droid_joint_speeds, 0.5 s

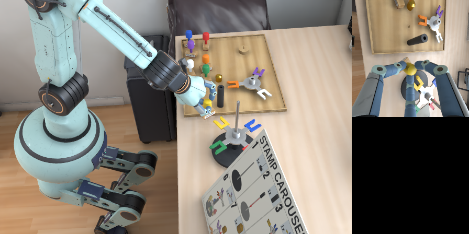R joints 14 -9 121 47 47 -30, 448 26 844, 38 41 -83, 91 -31 26, 22, tips 0 -19 146, 16 10 146, -17 10 146. Torso joints 9. Base. Camera 573 -740 1644, -19 64 -74, 98 21 -7

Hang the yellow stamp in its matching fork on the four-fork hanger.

[0.08, 0.10, -0.10, 0.01, 0.05, -0.06, 0.95, 0.000, 0.000, 0.000, 0.000, 0.000, 0.000, 0.000, 0.000, 0.000, 0.000, 0.000, 0.000, 0.000]
